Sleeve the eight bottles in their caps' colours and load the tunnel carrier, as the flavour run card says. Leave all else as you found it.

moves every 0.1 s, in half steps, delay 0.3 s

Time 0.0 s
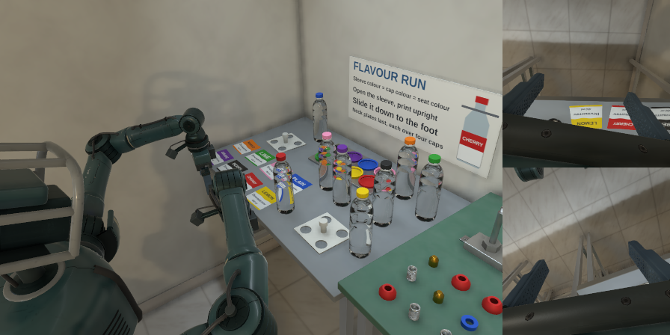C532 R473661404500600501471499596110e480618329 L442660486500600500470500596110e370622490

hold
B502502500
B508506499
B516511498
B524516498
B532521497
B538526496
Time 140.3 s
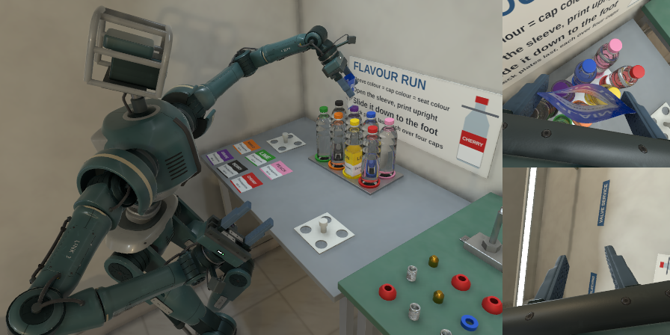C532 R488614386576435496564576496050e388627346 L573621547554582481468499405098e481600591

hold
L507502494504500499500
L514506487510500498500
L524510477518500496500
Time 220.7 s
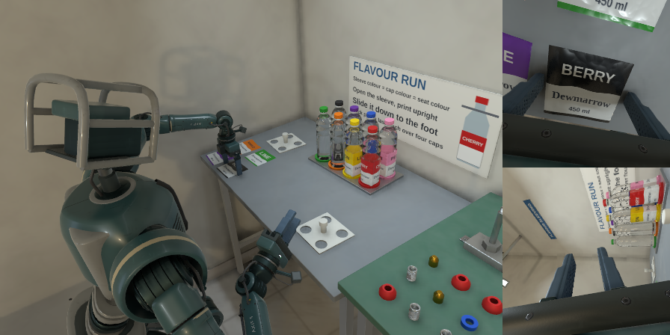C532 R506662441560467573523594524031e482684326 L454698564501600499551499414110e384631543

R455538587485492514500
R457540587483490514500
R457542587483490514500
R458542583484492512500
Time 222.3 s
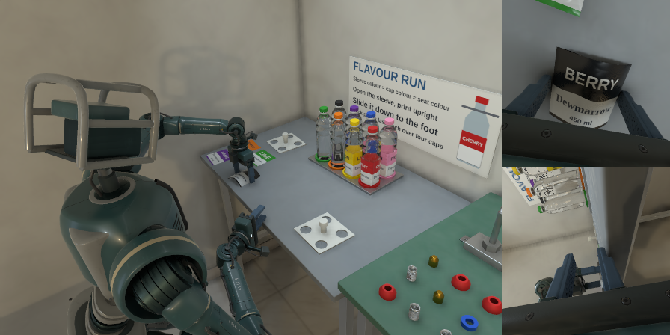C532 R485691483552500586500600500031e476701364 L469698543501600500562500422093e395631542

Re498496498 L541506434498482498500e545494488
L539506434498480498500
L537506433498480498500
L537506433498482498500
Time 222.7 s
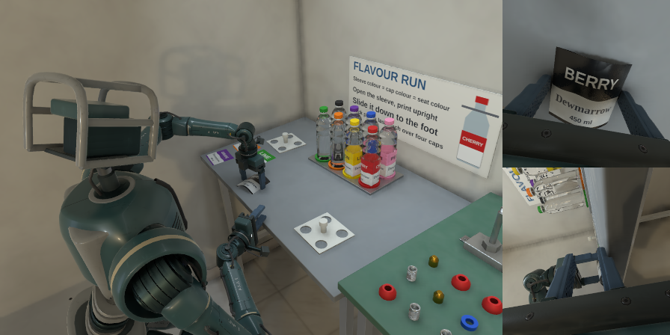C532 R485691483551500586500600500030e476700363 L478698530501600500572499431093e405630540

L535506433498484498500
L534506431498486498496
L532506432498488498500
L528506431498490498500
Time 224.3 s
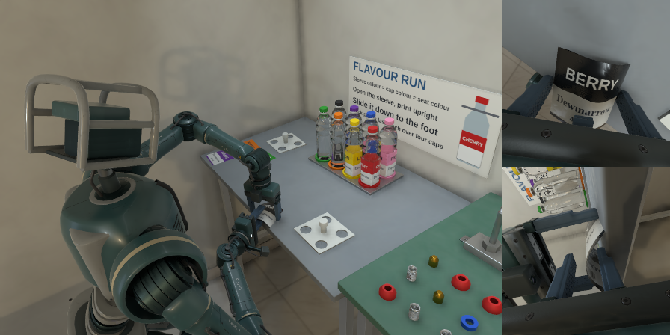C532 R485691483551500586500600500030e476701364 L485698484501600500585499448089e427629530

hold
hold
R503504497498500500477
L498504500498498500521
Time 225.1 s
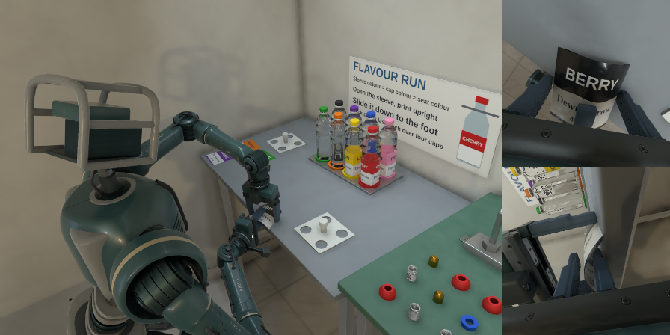C532 R486692483551501586499600500009e476701363 L485698483501600499585499448098e427629529

hold
R502496500 L503500503502500500500
R504478501507502496500 L506482507504502499500
R506460501514502491500 L510460510508502498500
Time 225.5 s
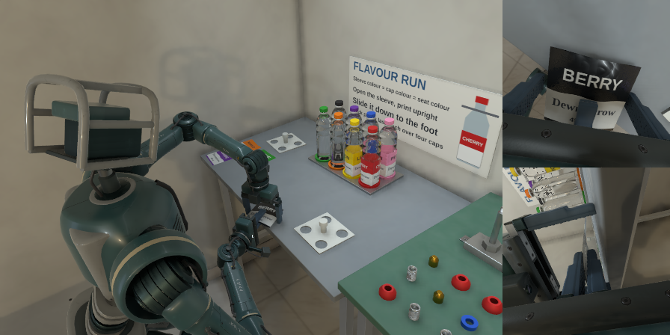C532 R486692483551501586499600500005e476701363 L484698483501600499586498449109e427629530

R506448501516502488500e504494507 L512446508508504498500
R510442500518504488500e506494509 L513446505507504496500
R513438501520504488500e505496513 L515444505509504494500
R515434501522504487500e505498515 L515442503509504494500
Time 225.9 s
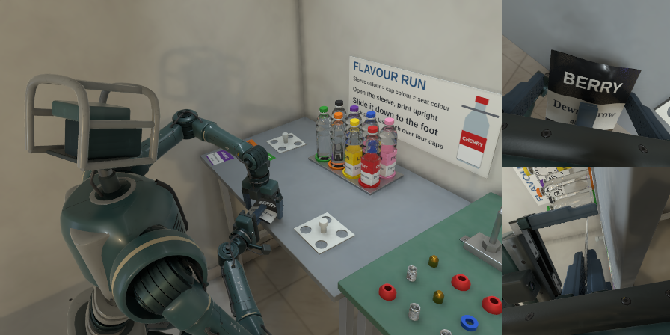C532 R487684483552491585505600508005e477701364 L486691484502600503585499447110e427625529

R516430501523504485500e508496517 L516434501509504494500
R518430500523506483500e508494519 L519428502509504496500
R518428500523506483500e510492520 L519426502509504494500
R520428500525504482500e515490523 L520426500509506494500
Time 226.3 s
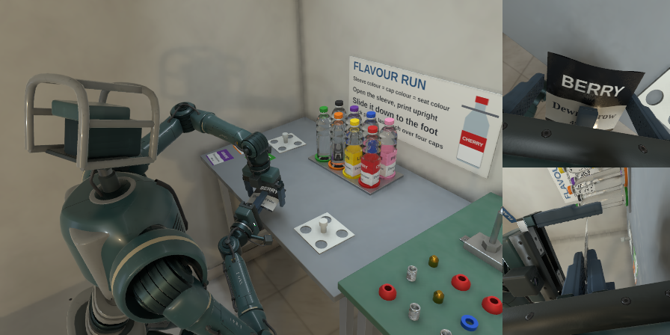C532 R490670483553472580515596524005e478700367 L489678484507599509583499444110e428618527

R522426499525504482500e520486524 L522426499509506494500
R522428499525506482500e520482528 L525426501510504492500
R522428499526506480500 L525428501510504492500
R524432499526504480500 L524434499510506492500
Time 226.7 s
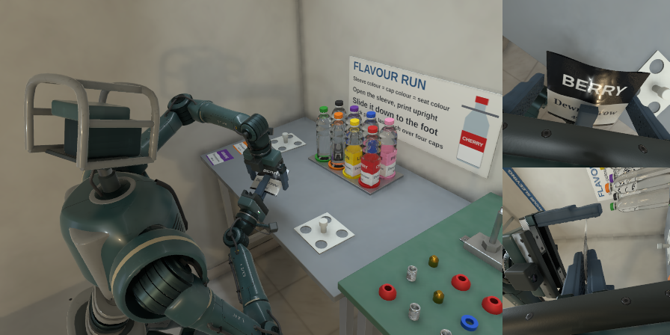C532 R495654483551451571529587540005e481698372 L494662485512598516581500441110e430609523

R526436498524504480500 L524436499510506492500
R524438499524506480500 L524438499510506492500
R524442499526506480500 L526444498509506492500
R526446496524506480500 L526450498509504492500
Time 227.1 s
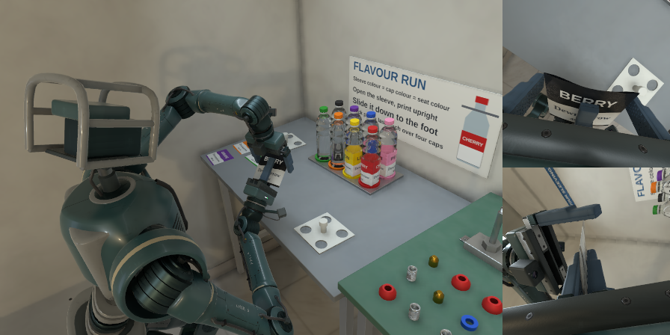C532 R500638483545431557542573554005e487693378 L499646485519596523578499438110e431602518

R526450496524506478500 L527452500510504492500
R526454496524506478500 L526456498510506492500
R524462499522504481500 L526460498509506492500
R524466499522504481500 L526466498509504492500
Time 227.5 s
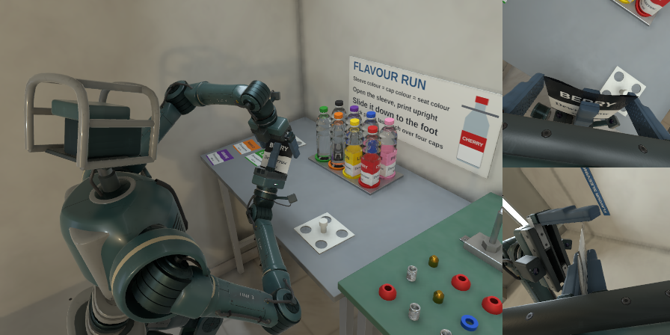C532 R505626482535415540555553564005e492686386 L505634485525592529576500435110e433596513

R524470497521506481500 L527470500509504492500
R522474497521506481500 L526476498509506492500
R522482497519504482500 L524482499509504492500
R520486498519504482500 L522484499507504492500
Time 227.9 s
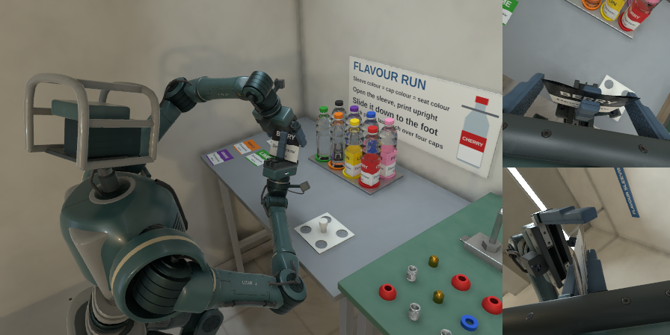C532 R510618482522405524564532569005e496678393 L511626484531589534573500432110e434593509

R520488498517504484500 L523488501507504492500
R518490498515504484506 L521492502507504492500
R516494497514504487500 L520496500505504495500
R514498497512502489500 L518498500505504495500
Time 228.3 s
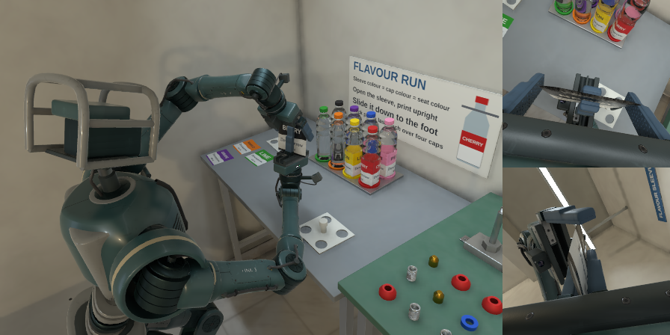C532 R515614481509401509570513571005e496671402 L516623484537585538571500430110e436592506

R510500500509502492500 L510500500
R504498501
hold
hold
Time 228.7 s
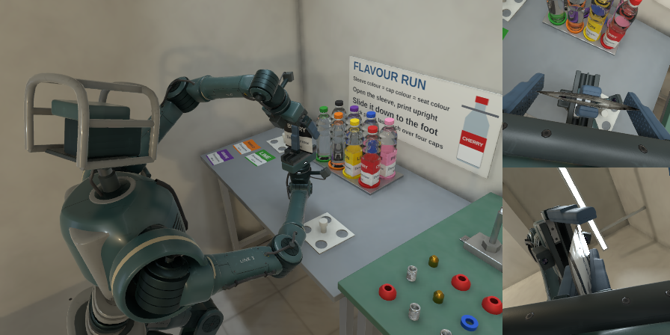C532 R518614481501400501572501570011e495666407 L519622484541582539569500428110e437592505

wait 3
L502502500
R500500500500500500514 L504506499500500500492
hold
hold
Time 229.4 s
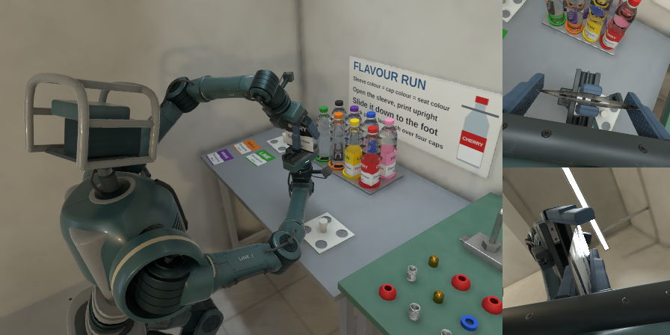C532 R518613481500400500572500569011e495665409 L519622484541582540569500428110e437592505

hold
hold
hold
R500500500500500500527
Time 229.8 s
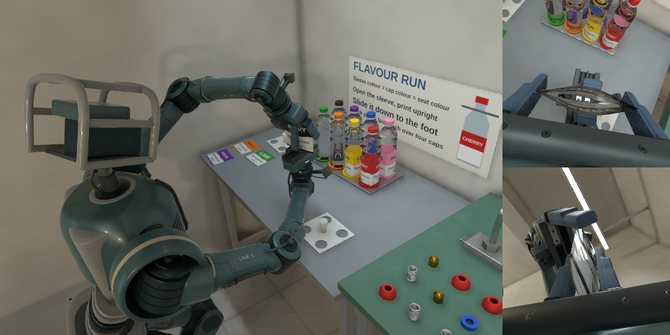C532 R518613481500400500572500569025e495665409 L520623484541582540569500428102e437592505

hold
hold
hold
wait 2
R500502500 L500500500500500500497
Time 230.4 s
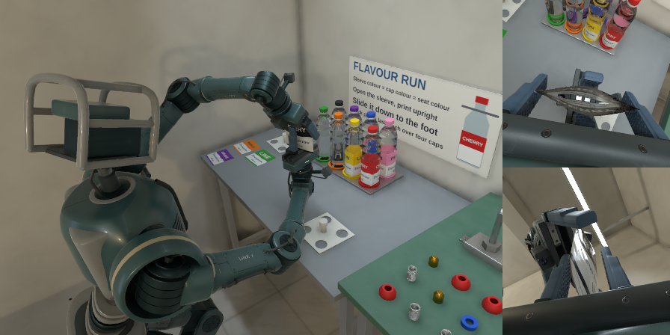C532 R518613481500400500572500569049e495665409 L520623484541582540569500428102e437592505

hold
R500504500
R500504500
R500504500 L500500500500500500497
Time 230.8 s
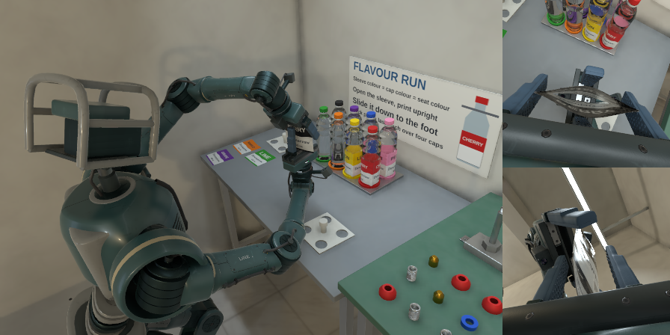C532 R518614481500400500572500569052e495665409 L520623484541582540569500428099e437592505

R500506500
R500506500
hold
hold
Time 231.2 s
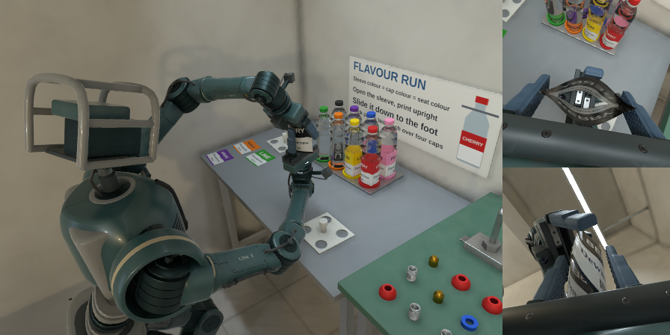C532 R518615481500400500572500569052e495665409 L520623484541582540569500428096e437592505

hold
L500500502500500500503
hold
L500500500
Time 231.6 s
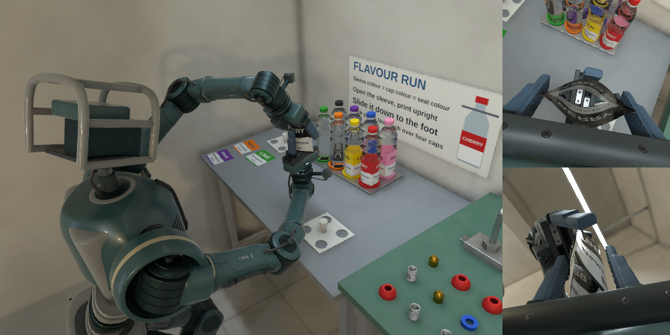C532 R518615481500400500572500569052e494666409 L520623484541582540569500428096e437592505

L500500500500500500497
hold
L500500500
hold
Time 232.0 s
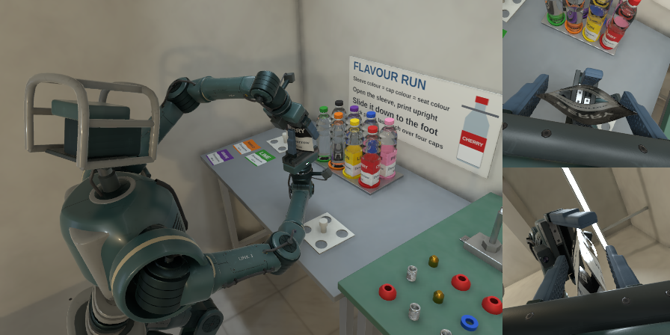C532 R518615481500400500572500569052e494666409 L520623484541582540569500428096e437592505

hold
R500502500 L500494500
R500504500500500500518 L500486500
R500510500 L500474498
R500512500 L500464498
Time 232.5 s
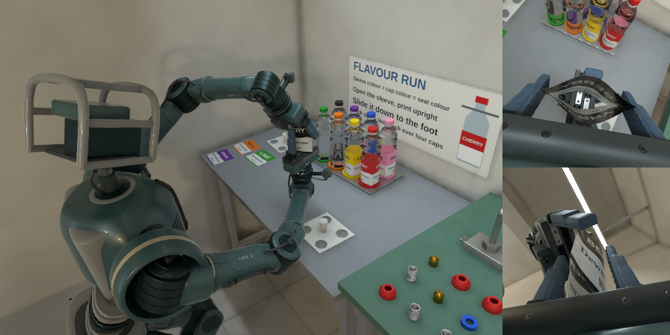C532 R518615481500400500572500569052e494666409 L520623484541582540569500428096e437592504

R498514500 L500454500
R498514500 L500448500
R500514500 L500446500
R499512496498500500500 L502450502500502500500
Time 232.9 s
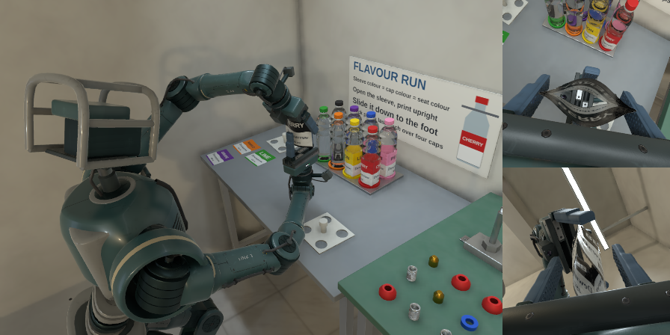C532 R518617481500400500572500569070e494666409 L520617484541582540569500428096e437590502

R495512485497500505500 L506460507500506500500
R491512469493500508480 L509474514500512500500
R488510452490500512500 L515492521502516500500
R484508436487502515500 L518506527500520500500
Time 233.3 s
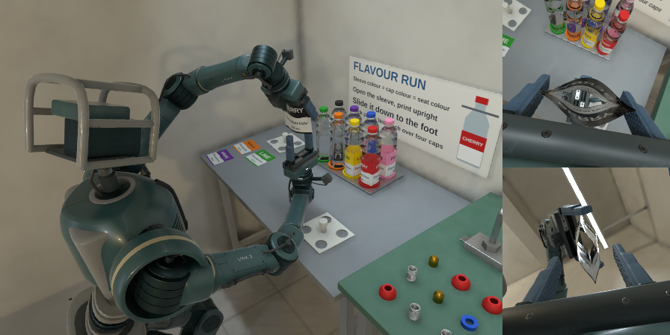C532 R517620480501400501572501569070e494669407 L520605485542582539568500427096e436586498

R483508422483502518500 L521518532500526500500
R485508409481502518500 L525524540500530500500
R487508403480500521500 L525528542500532498500
R495508401480500523500 L525528542500532498500
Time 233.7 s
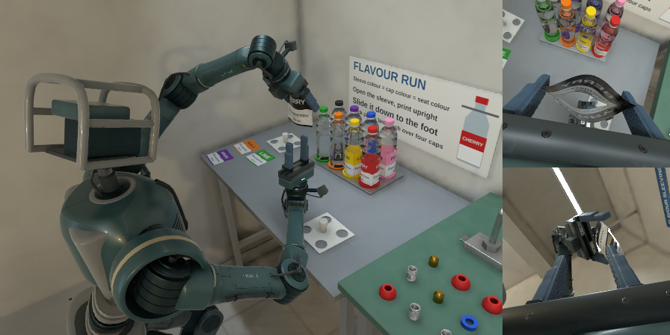C532 R515622468511401510572515568050e498679385 L523604490547582533558500418096e435589503

R503508401482502520500 L525528542500532500500
R513510401482502520500 L527528541500532500500
R522512403482500522500 L527528541500534500500
R528512404482500522500e483448373 L525528542500534500500
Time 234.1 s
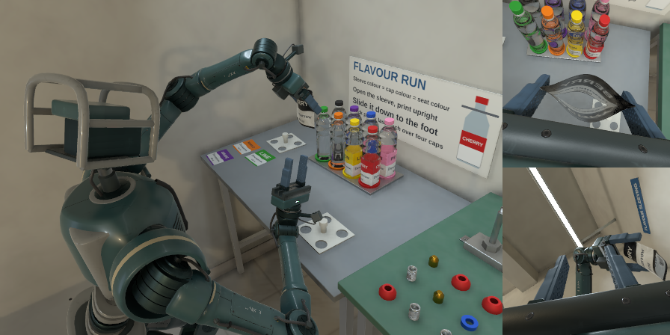C532 R514625447528407525568537563050e497683355 L529610499554582521537500407096e434595511

R532514403480502523500 L523526538500530500500
R534514403480502523500 L521524532500526500500
R529514408482502520500 L515516523500520500500
R526514413484502520500 L510510516500514500500
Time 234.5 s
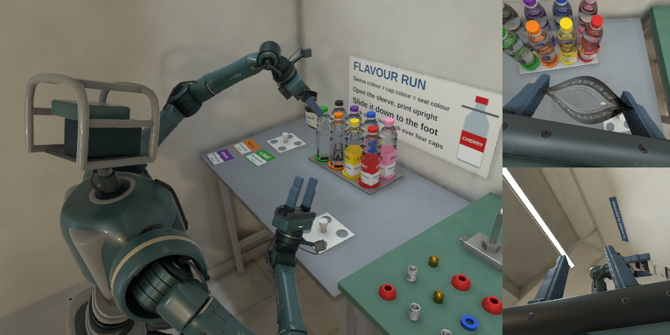C532 R519628426542418538561557555050e493673326 L534617508557582507512500401096e436602514

R519512426487502517500 L506506509500508500500
R511506446490502510500
R506504470495502505500
R504502489498502502500
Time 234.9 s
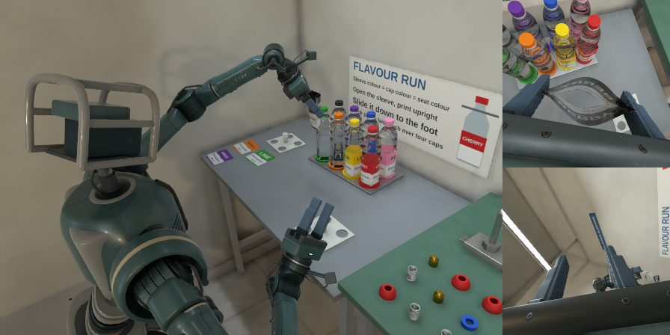C532 R525631406555432549551573545050e485650305 L537620513557582499499500400096e437605514

R502502498
R500500500500500500500
hold
L498500500
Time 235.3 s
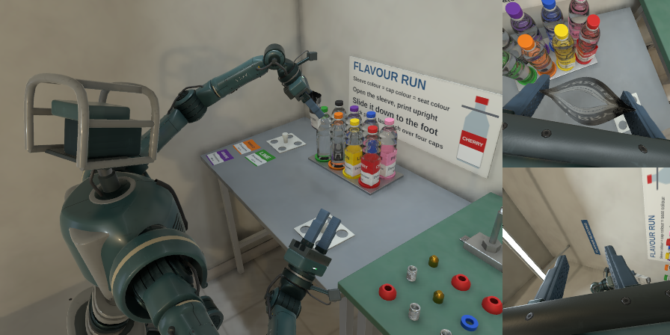C532 R526632401558436551548577542050e483643302 L538620513557582499498500400096e437605514

L495500503 B501500498
L493500506 B502501496
L491500506500498500500 B503501495
L485500507500496500500 B503502493
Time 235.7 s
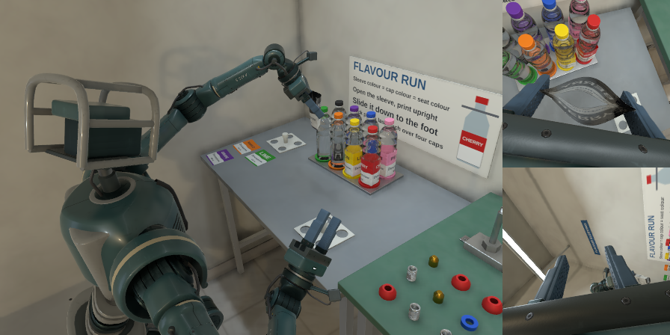C532 R526632401558436551548577542050e483643302 L537620513557582499498500400096e437605514

L481500508500496500500 B504502491
L478500511500496500500 B505502490
L476502513500496500500 B506502489
L474502514500496500500 B506503487
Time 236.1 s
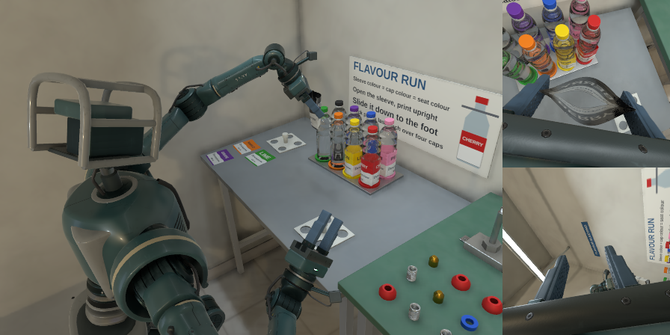C532 R527631399559436549549577541050e481643302 L537620513558582499498500400096e437605518

L471500517500494500500 B506504485
L467500517500492500500 B507504484
L463500518500492500500 B508504483
L463500520500494502500 B509504482
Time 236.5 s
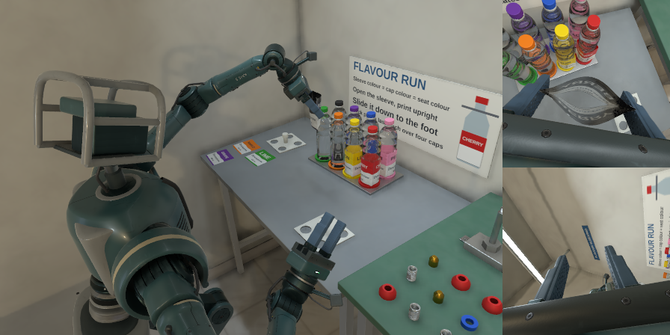C532 R528632397561436547551577539050e479643301 L537620513558582499498500400096e438605524

L461500521500494502500 B509504481
L458500521500492500500 B510504480
L456500522500492500500 B510504479
L456500522500492500500 B510505478
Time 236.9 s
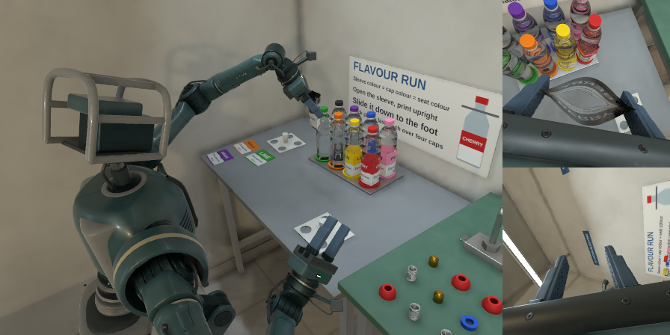C532 R530632393563436544553577536050e475643300 L537620514558582499498501400096e440606532

L454500522500490500500 B511505477
L452500525498490500500 B511505477
L453500527498490500500e458498525 B511505476
L452500525500490502500 B511505476
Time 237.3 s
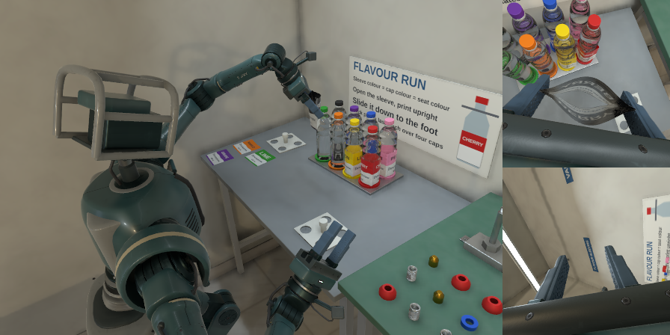C532 R531631388566436539555577532050e471643299 L537620513558581500498501400096e443607540

L450500525500490502500 B511505476
L452502525500492500500 B512506476
L450498525500492500500 B512506476
L451500527500490500500 B511505476
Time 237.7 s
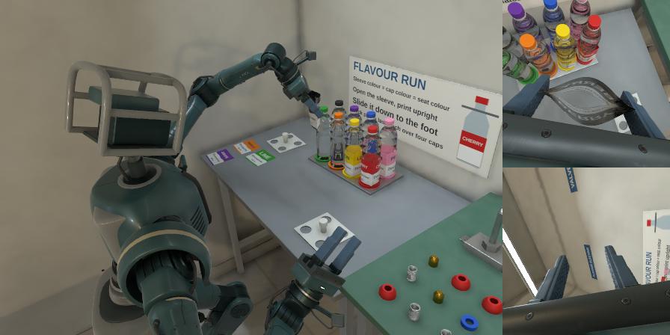C532 R533632383569436534557577528050e466643299 L537620513557582499499500400096e447607546

L452500525500490500500 B511505476
L452500523500490502500 B511505477
L454500524500492502500 B511505478
L456500522500492500500 B510505478
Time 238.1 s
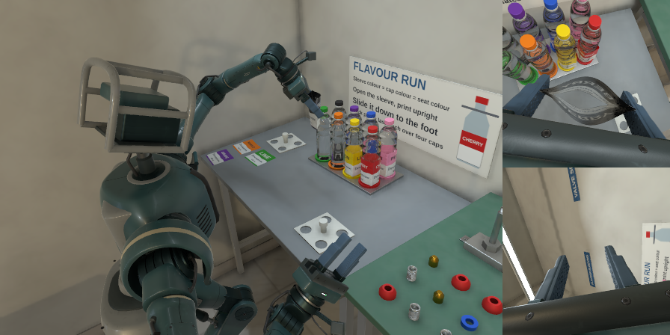C532 R534632378571436529559577524050e461643299 L537620513558581499498500400096e451609553

L458500521500492500500 B510505479
L458500521500492500500 B510504479
L461500521500492500500 B509504480
L463500518500492502500 B508504482
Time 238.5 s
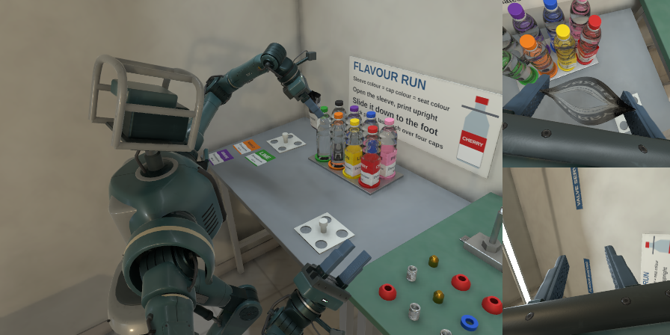C532 R534632373573436524561577520050e456643299 L537620514558582499498500400096e457611557

L465500518500494502500 B508504483
L467500517500494500500 B508504484
L470500515500494500500 B507503485
L472500514500494500500 B506503487
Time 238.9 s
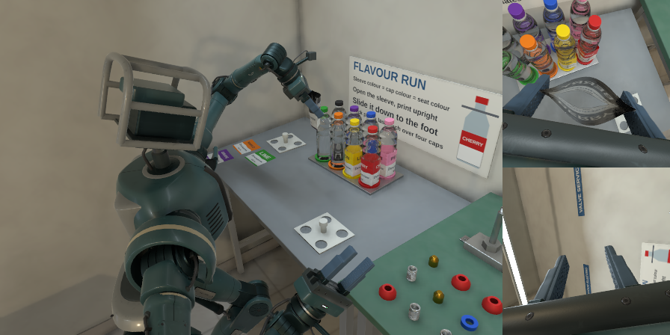C532 R535631369574436520562577516050e452643299 L537620513558582499498500400096e462613560

L476500513 B505503488
L480500510500496500500 B505502490
L484500510500496502500 B504502492
L487500505 B503501493
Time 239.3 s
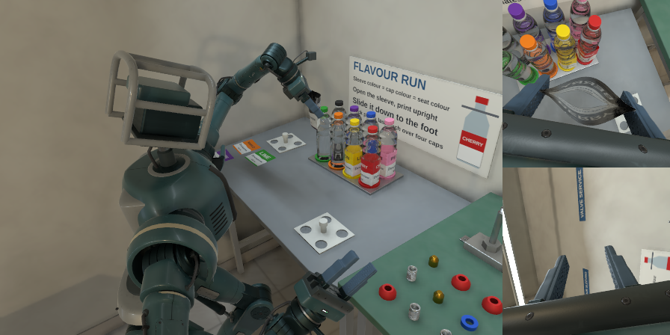C532 R535632366575436517563577514050e449643300 L537620513558581499498500400096e465615562

L489500506500498500500 B502501495
L493500504 B502501497
B501501498
hold
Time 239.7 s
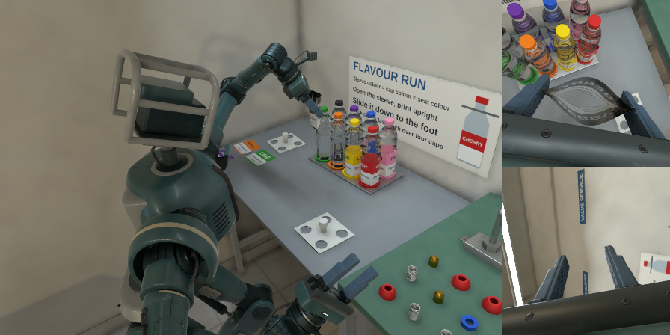C532 R535632364575436515563577512050e448643300 L537620513558582499498500400096e467616563

hold
hold
L500500500
hold
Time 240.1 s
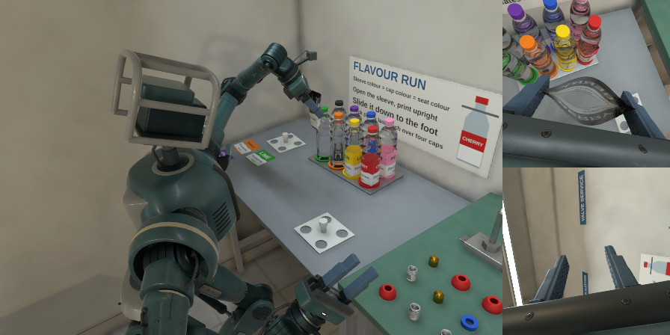C532 R535632364575436515563577512050e448643300 L538620513558582499498500400096e468616563

hold
L502500510
L505498523500502500500
L509496541500504500500
L514494556500506500500
L517492570500506500500
L519490580500506500500
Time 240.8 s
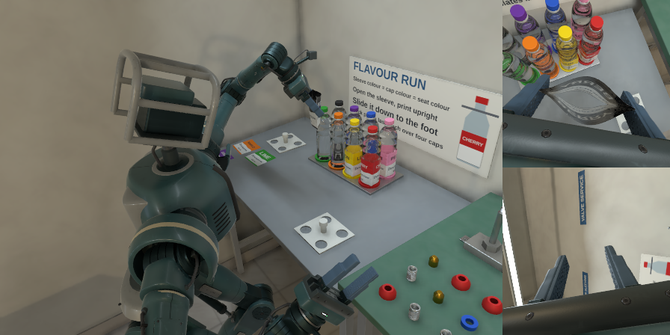C532 R535632364575436515563577512050e448643300 L538620517558582499497501400096e466618564

L518486584500508500500
L518486584500508500500
L520488584500506500500
L520490584500506500500
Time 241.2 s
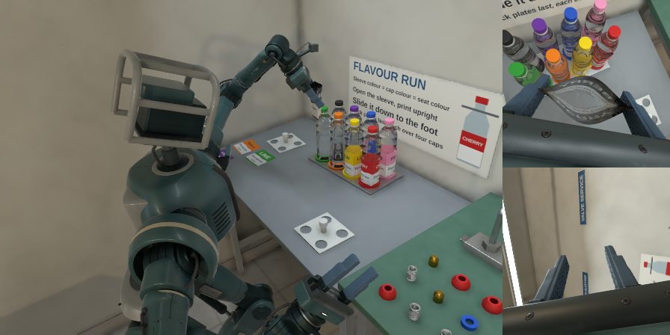C532 R535632364575436515563577512050e448643300 L542618533557582496492500400096e462621566

L520494584500508500500
L518498584500508500500
L518506584500506500500
L520514582502506500500e502494498
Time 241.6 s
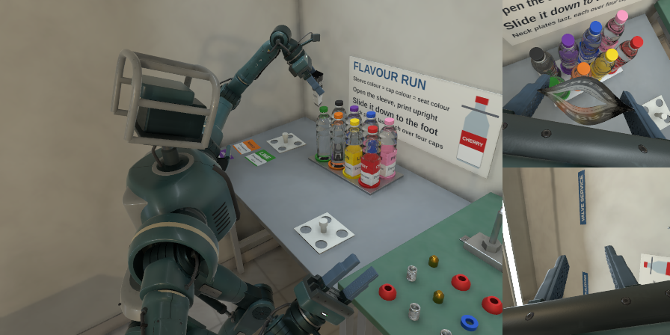C532 R535632364575436515563577512050e448643300 L546615551557582492486500401096e462622566

L518518572502506500500
L515516560500506498500
L511516541
L505512525502502500500
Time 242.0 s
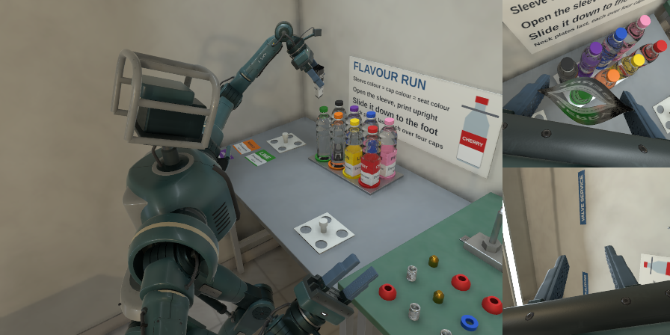C532 R535632364575436515563577512050e448643300 L550617570556582489481500402096e463620566

L503504512
L501500504
hold
hold
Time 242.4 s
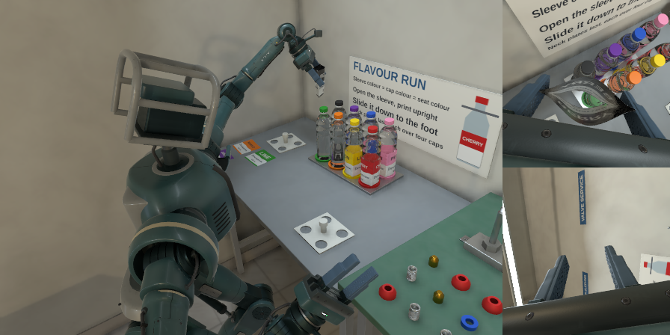C532 R535632364575436515563577512050e448643300 L551620578556582487478500402096e464620565

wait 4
L505502495504500499500
L514506489510502498500
L526512478518504496500
L536516470525504495500
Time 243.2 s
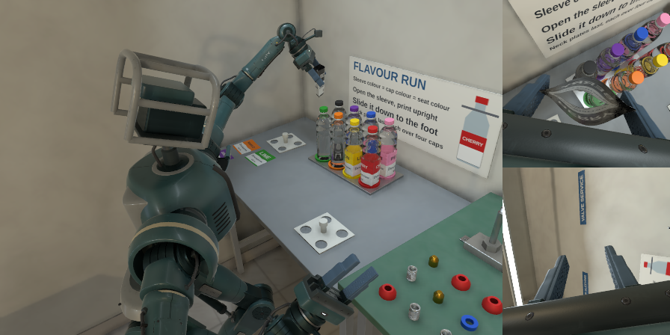C532 R535632364575436515563577512050e448643300 L551620578556582488478501402096e464620565

L544518466529504494500
L544516466529506494500
L540516469527506492500
L533518474523504493500
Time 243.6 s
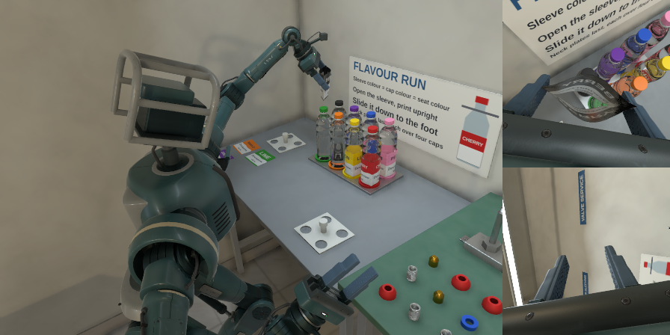C532 R535632364575436515563577512050e448643300 L558623573558581499476516404096e466621565

L522518487516502497500
L514516497
L507516503
L503516505496500501497
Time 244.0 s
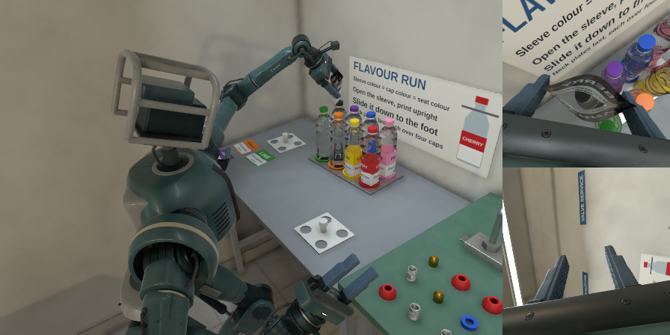C532 R535632364575436515563577512050e448643300 L565626567562578511474534410096e467622564

L502516508490500502500
L503514512483500506500
L503512514473500508500
L504512511469500509500
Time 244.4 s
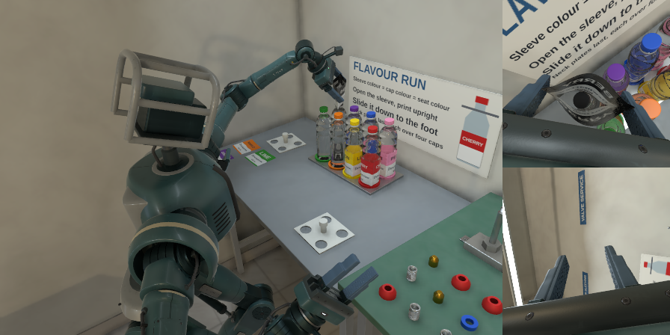C532 R535632364575436515563577512050e448643300 L568630568562578512474535410093e468623564

L504512511469500509500
L503514512471500508500
L502518508479500507500
L501522506487500505494
